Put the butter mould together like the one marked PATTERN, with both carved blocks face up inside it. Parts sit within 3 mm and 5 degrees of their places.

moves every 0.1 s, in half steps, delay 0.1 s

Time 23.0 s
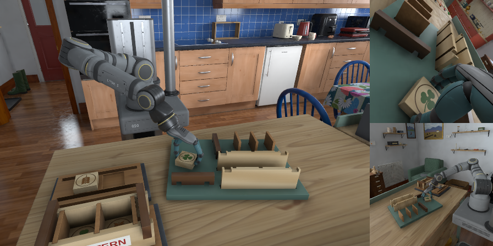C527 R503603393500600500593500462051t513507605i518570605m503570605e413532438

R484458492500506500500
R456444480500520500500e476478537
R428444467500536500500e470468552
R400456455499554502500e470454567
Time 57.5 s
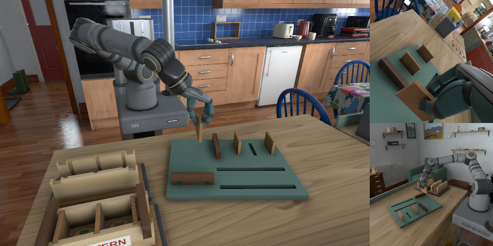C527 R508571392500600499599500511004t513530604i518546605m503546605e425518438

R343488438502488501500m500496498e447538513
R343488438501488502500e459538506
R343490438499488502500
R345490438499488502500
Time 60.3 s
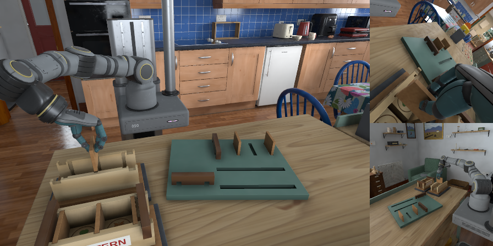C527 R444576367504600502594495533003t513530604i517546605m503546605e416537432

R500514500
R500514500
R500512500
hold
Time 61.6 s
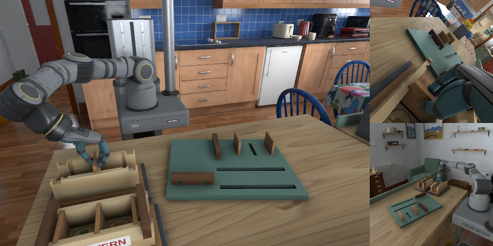C527 R444589367504600502595496531003t513530604i517546605m503546605e413543433

R500518500
hold
hold
hold
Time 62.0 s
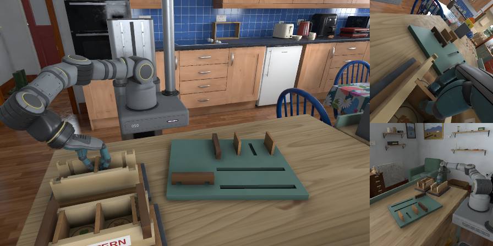C527 R444592367504600502595496531003t513530604i517546605m503546605e413544433

Rt500506498i500496498m500498499
Rt501500500i500499500m500499500
R500500500t500499500i500501500m500501500
Rt500498500i500502500m500502500
R500498500t500498500i500502500m500503500
R500494500t500498500i500503500m500503500
R500474500t500492500i500509500m500509500
R506452502t500491500i500511500m500511500
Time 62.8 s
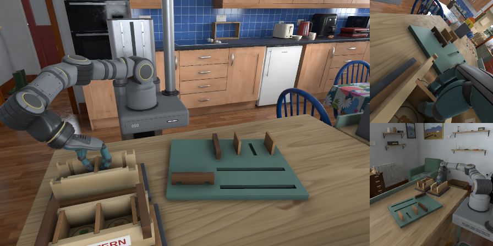C527 R444591367504600502595496531010t513527604i517550605m503550605e413543433

R526432511
R554424523500502500500
R591438540500506500500
R620458554499510502500e483456533
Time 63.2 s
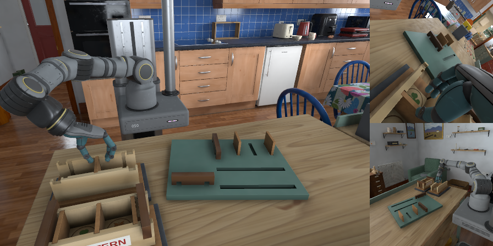C527 R449581369504600502595496531028t512519604i517560605m503560605e413537436

R640482564499512502500i501501500e486462531
R648494566499514502500e494466523
R648504566500516500500
R648508566500516500500
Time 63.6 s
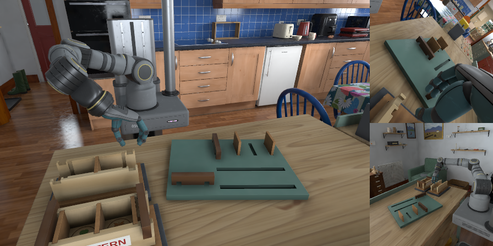C527 R472577379502600501597498524029t512518604i518561605m503560605e411530440

R648510566500516500500
R650510566500516500500
R650510566500518500500
R650510566498518499500
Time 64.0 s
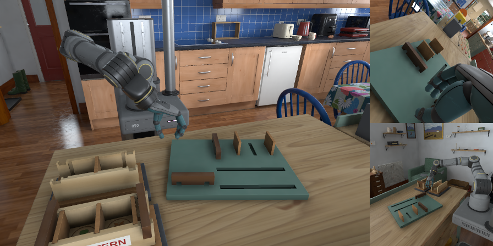C527 R496579390501600501599499515030t512518604i518561605m503560605e418523439

R650512566498518499500e575458483
R648512566498516499500e588460482
R646516565500514500500e598464480
R643520562500512500500e608468483
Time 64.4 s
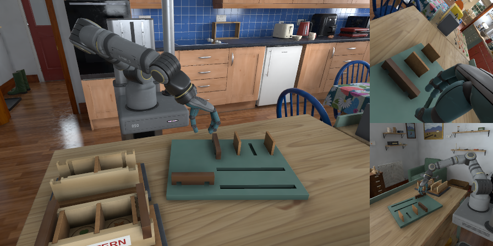C527 R518581400500600500600500506030t512518604i518561605m503560605e427518437

R628528554500510500500e603478486
R606536545
R573540530
R541540517
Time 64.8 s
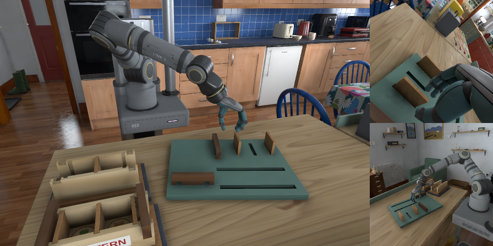C527 R541586411499600501600501500030t512518604i518561605m503560605e447514433

R517526507
hold
R500504500
hold
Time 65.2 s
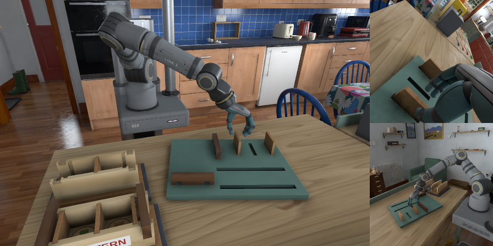C527 R545590412500600500600500500030t512518604i518561605m503560605e450514433

hold
hold
R498512499t500505500i500495500m500495500
R498528499
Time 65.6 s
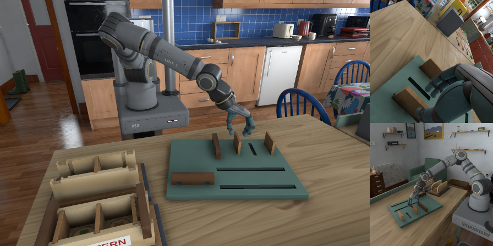C527 R545591412500600500600500500029t512518604i518561605m503560605e450514432

R498538499i500495500m500495500
R498538499t500504500i500495500m500495500
R500526500t500504500i500495500m500495500
Ri500495500m500495500
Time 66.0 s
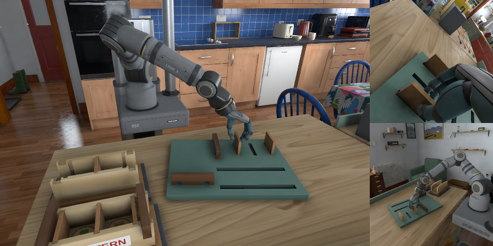C527 R545596412500600500600500500017t513524604i518554605m503554605e451516431

Rt500504500i500494500m500495500
Rt500504500i500495500m500495500
Rt500504500
Rt500504500
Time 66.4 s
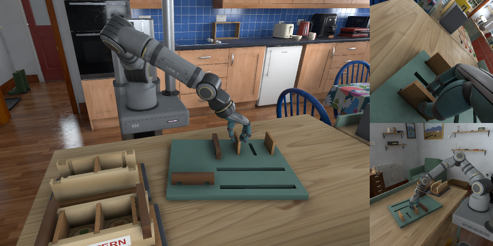C527 R545598412500600500600500500006t513528604i518548606m503547606e452517431

Rt500502499i499497499
R498496499t501507498i499494498m501497499
R498478499t501512495i499491496m501495497
R492454498
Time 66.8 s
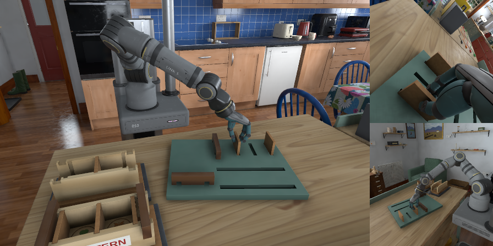C527 R545597412500600500600500500004t513530604i518546605m504546605e451516431

R473432487t501513496i500491497m500495498
R445422473500498500500
R412426458500494500500
R386436447500488500500
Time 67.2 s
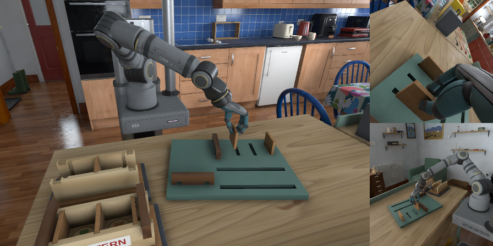C527 R538585409500600500600500501003t513530604i519545605m503546605e443514434

R369448439501486498500e393530513
R363458433501484498500t501511496i498493497
R359466432501482498500t501510497m500496498
R359470432500482500500t501509497i499494498
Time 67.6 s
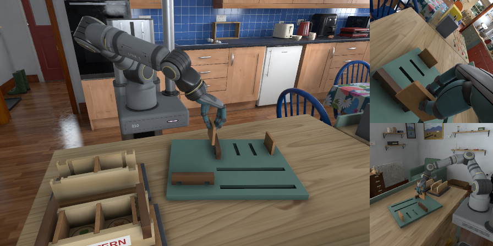C527 R519578400501600500600499508003t513530604i518546605m503546605e430517436

R359472432502482501500
R359472432502482501500
R359474432502482499500
R357476431501482498500t501508497
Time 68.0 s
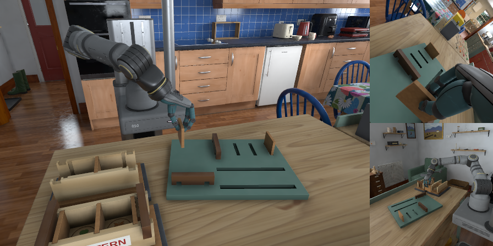C527 R496573389501600500598499518004t513530604i518546606m503546605e418523439

R358480434500484500500i499494498m500497499e479536492
R362486435500486500500i499495498
R377498441502490501500t501510497i499494497m501497498
R395514450t501511497i500493497m501496498
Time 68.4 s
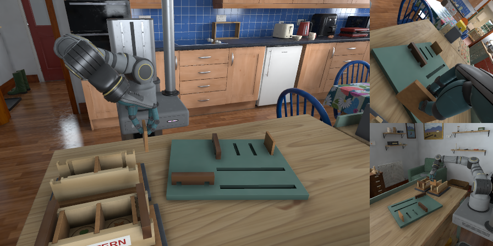C527 R470570377503600501596497528004t513529604i517546605m503546605e414530438

R431526465499496502500t501512496i500492497
R459534481499498502500t501513496
R486526492
R495516497m500495498
